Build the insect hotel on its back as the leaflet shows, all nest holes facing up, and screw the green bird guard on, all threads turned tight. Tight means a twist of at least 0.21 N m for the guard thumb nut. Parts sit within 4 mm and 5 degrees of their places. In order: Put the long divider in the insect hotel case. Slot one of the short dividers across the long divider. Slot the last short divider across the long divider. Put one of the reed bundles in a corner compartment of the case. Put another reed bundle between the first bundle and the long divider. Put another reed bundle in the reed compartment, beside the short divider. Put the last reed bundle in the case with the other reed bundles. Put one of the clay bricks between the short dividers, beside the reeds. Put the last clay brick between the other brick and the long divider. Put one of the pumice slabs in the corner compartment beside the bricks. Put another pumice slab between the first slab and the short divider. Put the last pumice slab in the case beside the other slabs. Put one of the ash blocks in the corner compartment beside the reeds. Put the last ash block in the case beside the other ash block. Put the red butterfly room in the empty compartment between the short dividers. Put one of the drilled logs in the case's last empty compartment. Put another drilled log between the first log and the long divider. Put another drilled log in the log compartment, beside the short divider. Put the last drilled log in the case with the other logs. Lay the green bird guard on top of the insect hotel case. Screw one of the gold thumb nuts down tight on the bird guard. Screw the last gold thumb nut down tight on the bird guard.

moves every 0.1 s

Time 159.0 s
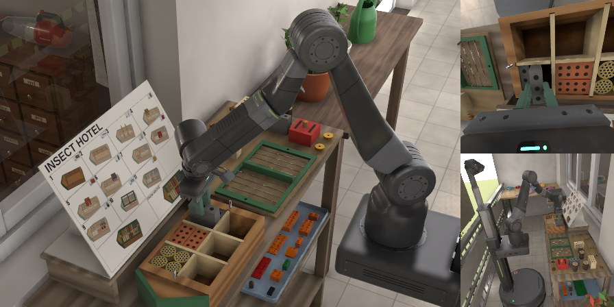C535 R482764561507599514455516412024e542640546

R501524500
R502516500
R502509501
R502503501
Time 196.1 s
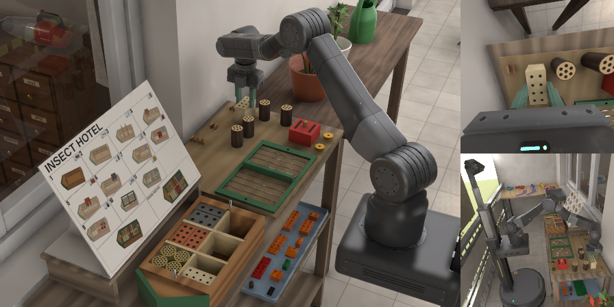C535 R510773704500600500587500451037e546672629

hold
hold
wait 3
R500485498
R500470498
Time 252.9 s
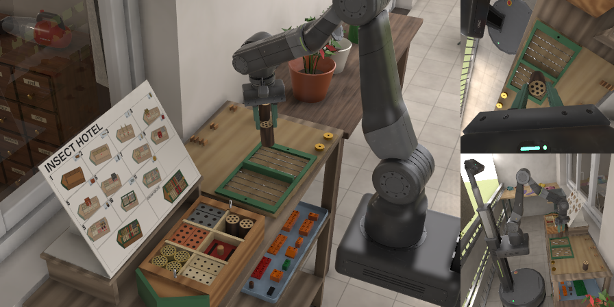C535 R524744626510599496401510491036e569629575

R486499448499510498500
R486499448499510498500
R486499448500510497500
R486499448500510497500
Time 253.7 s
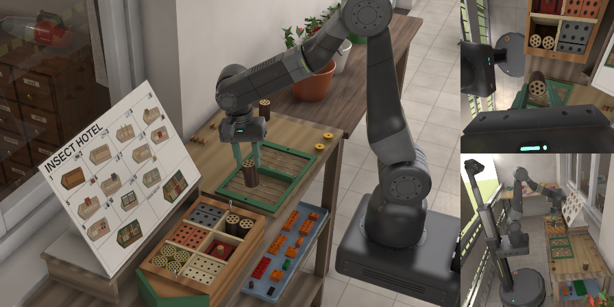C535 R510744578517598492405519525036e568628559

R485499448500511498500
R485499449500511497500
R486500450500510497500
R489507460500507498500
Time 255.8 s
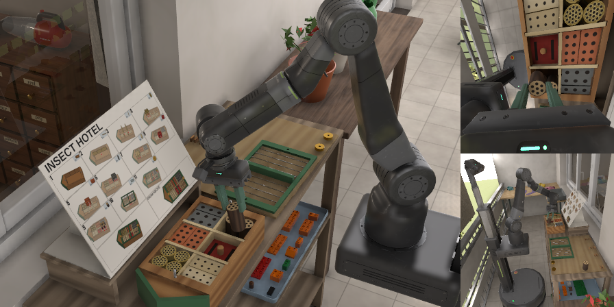C535 R501752548521597490413523544036e557632549

R501505502
R501506501501500499500
R501507500
R501509500
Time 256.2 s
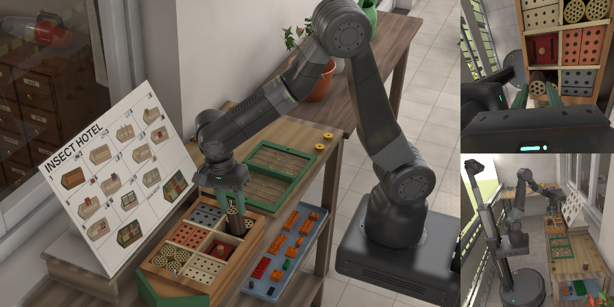C535 R501755548522597491413524544036e554633548

R501512501
R501518500
R502524500
R502526500
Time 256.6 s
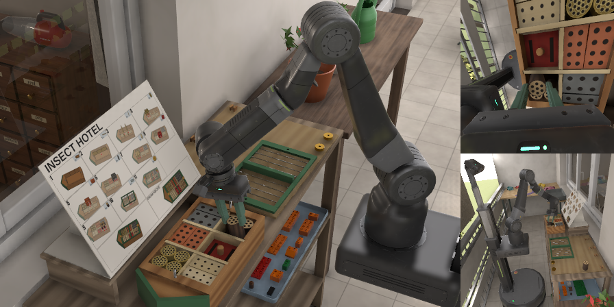C535 R501765548522597491413524544036e549636547

R501524500
R501518500
R501510500
R501503500
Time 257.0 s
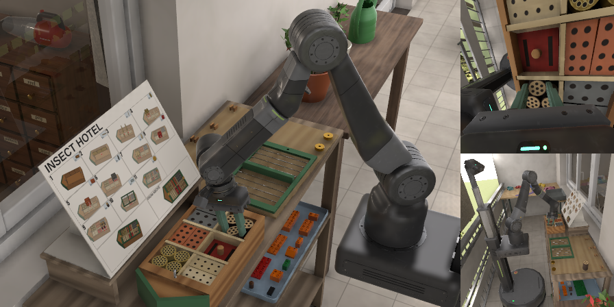C535 R501772548522597491413524544036e543640546

hold
hold
R501500501500500501510
R501500501500500501506
hold
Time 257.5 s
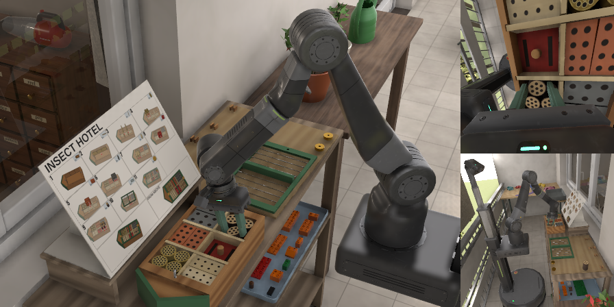C535 R501772548521597491413523544046e543640546

hold
R501497500
R501493500
R501490500
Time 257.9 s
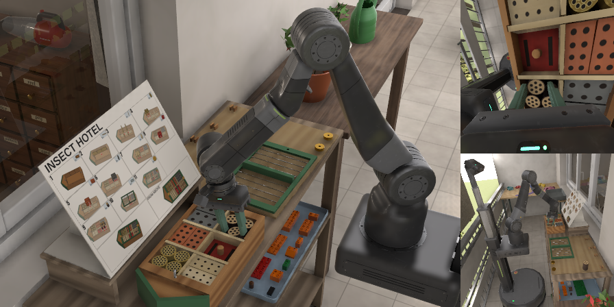C535 R501770548521597491413523544042e544639546

R501490501
R502493501
hold
R501499500
hold
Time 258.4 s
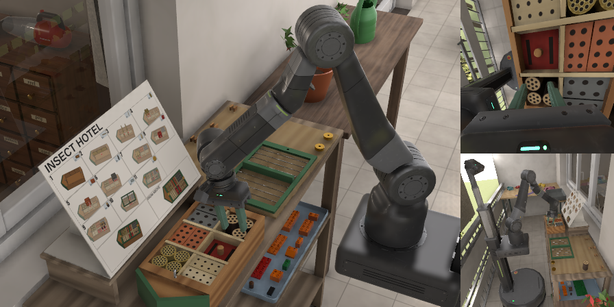C535 R501768548521597491413523544042e546638547

hold
hold
R501486501
R502474505500500500512
R505475523
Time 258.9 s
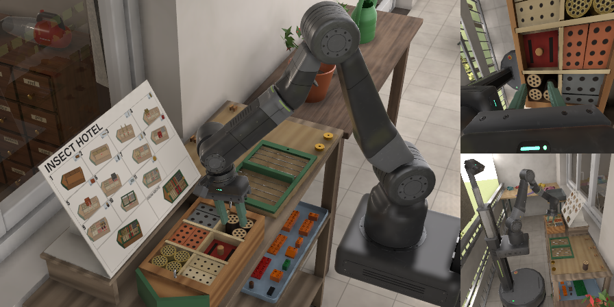C535 R501764549521597491413523544042e550635548

R507485541500500501500
R508493551501501502500
R509498553501501502500
R509500553501500502500
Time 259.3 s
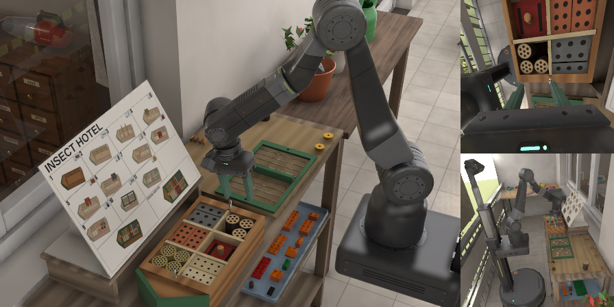C535 R505758569519598491413521545054e554633557

R509500554502500502500
R509500554502500502500
R509500553502500503500
R509500553
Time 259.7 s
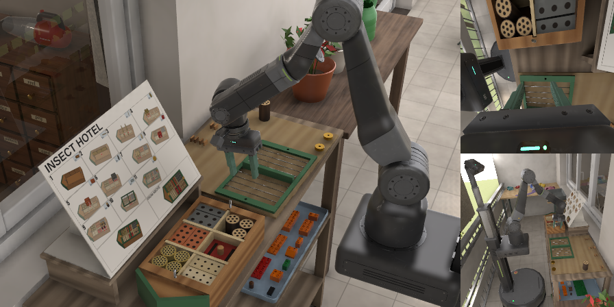C535 R508759593515599493412517545054e555633567

R509499554502501502500
R508500554502501502500
R509500553502500502500
R509500553502500502500
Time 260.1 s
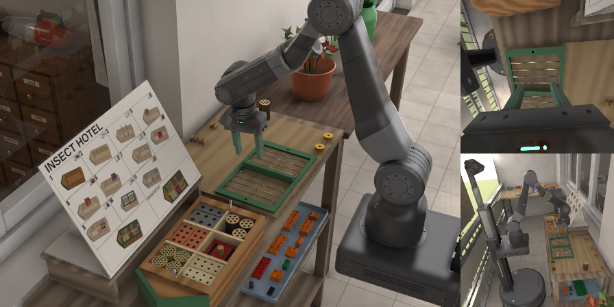C535 R512758617512599494412514546054e556635578

R509500553502500502500
R508500553501500502500
R508500553501501503500
R509500553502501502500
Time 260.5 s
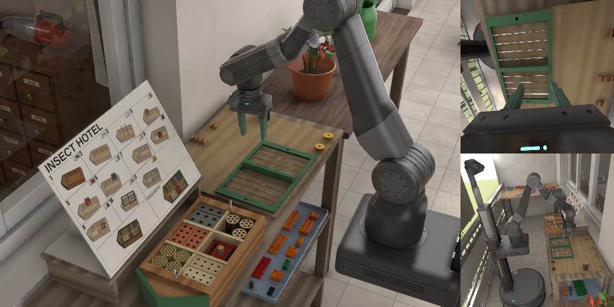C535 R515759637509599495412511547054e555639590

R509499553502500502500
R509499552502500502500
R509500552502501502500
R509500552502500502500
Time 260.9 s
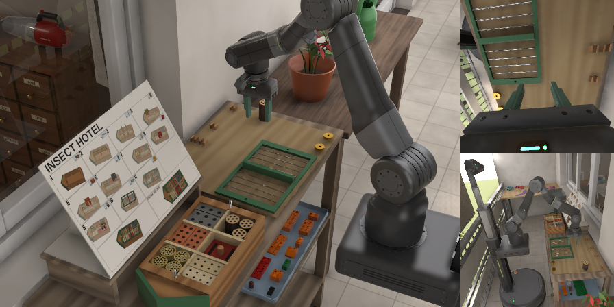C535 R519759661506600497412507548054e556644603

R508499553502500502500
R508499552501501502500
R509499552501501503500
R509500552502500503500
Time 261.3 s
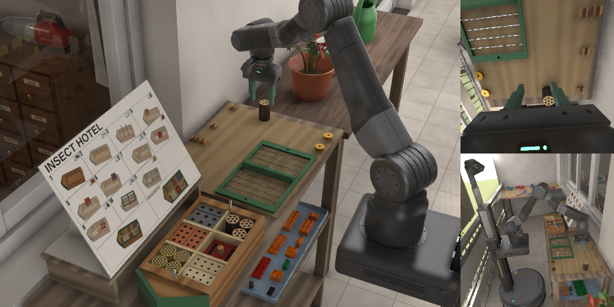C535 R524759688502600498413503549054e556653616

R508502549502500502500
R505510535
R503517519501500501500
R502513507
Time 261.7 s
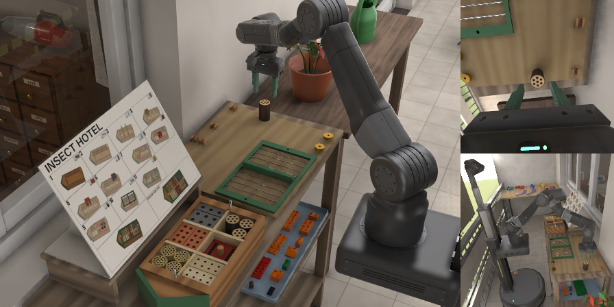C535 R526763704500600499413500549054e556662627

hold
hold
hold
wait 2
R500499498
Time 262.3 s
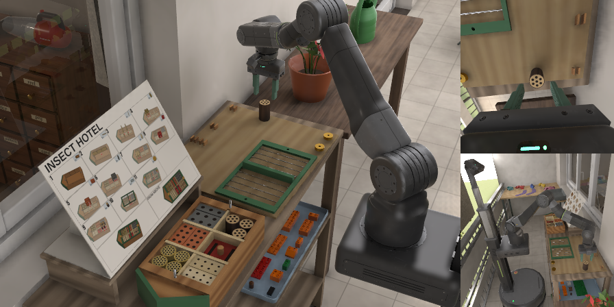C535 R526764705500600500413500549054e556663628

R500498497
R500498497
hold
hold
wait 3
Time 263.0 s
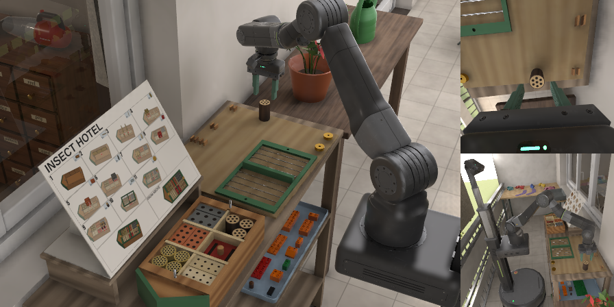C535 R526764704500600500413500549054e556663627

R500508499
R500517499
R501519498
R501514498
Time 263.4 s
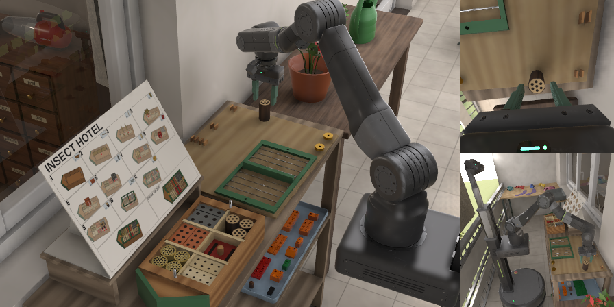C535 R526769704500600500413500549054e555665629

R501507499
hold
hold
R500499498500500500460
R500499498500500500460
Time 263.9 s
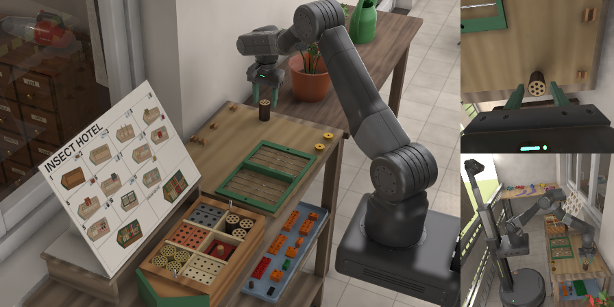C535 R526772704500600500413500549054e555666629

R500499499500500500460
hold
hold
R501499498501500500463
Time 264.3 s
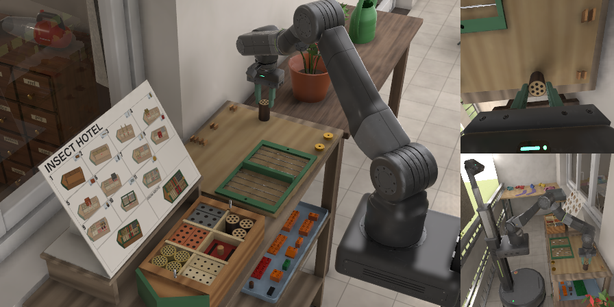C535 R526772704500600500413500549036e555666629

hold
R501499499500500500500
hold
hold
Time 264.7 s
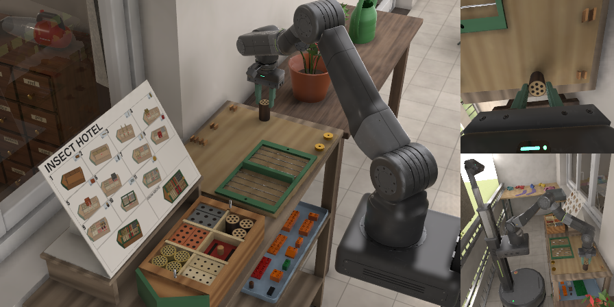C535 R526772704500600500413500549036e555666629

hold
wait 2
R500486498
R500472498
R500458499
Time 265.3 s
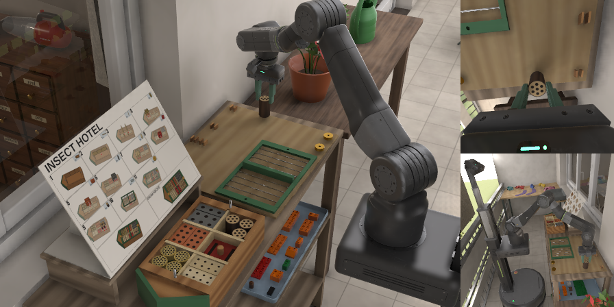C535 R526767704500600500413500549036e556663628

R500452498
R499451491
R497457481
R495473467
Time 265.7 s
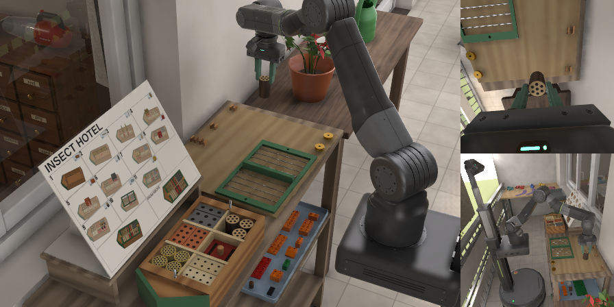C535 R525747700500600500413500549036e559654620

R492489454
R490497448500499500500
R490498448
R491499449
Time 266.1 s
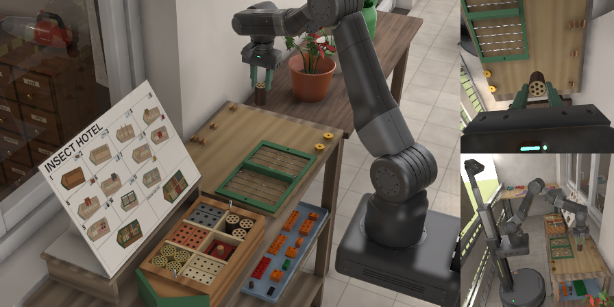C535 R521744679500600501412499548036e560644606

R491499448
R491499448
R491499448
R491499448499499500500
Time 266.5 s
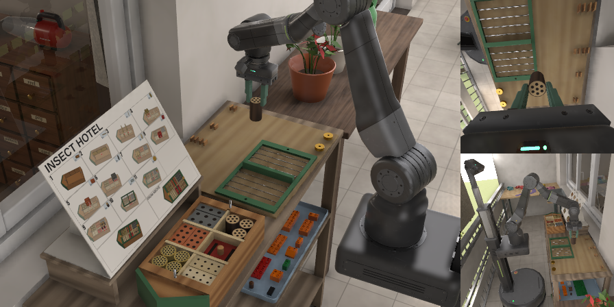C535 R517744657500600501412499548036e562636592

R491499448
R491499449
R491499449
R491499448
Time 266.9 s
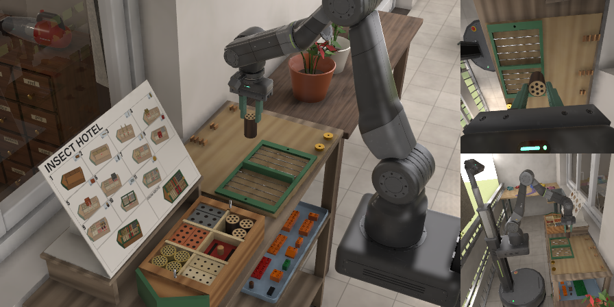C535 R512744634500600500412500547036e565631580

R491499448
R491499449500499500500
R491499449
R491499449
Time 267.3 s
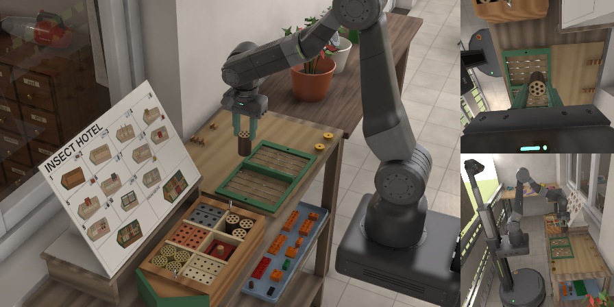C535 R508744612500600501411500547036e568628570

R491499449
R491500449
R491499449
R491499450499499500500
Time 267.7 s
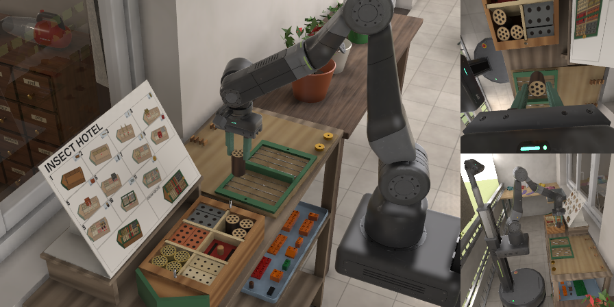C535 R503744589500600501411500547036e570627561

R491500450
R490500449
R490499449
R491499450
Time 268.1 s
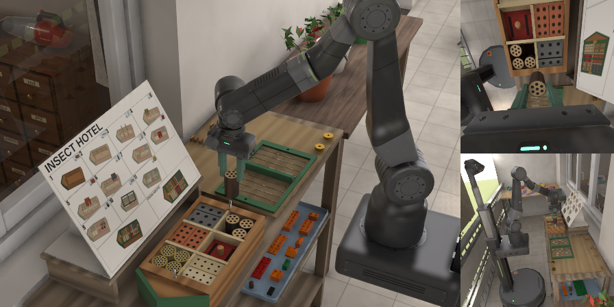C535 R499744567500600501411500546036e569627554

R491501453
R493508465
R496516479
R498519491499499501500
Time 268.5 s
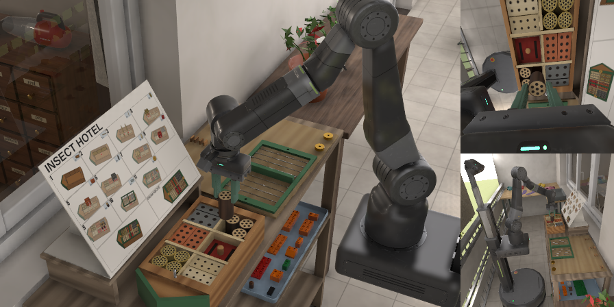C535 R496748551500600501411500546036e566629548

R500518498
R501511501
hold
hold
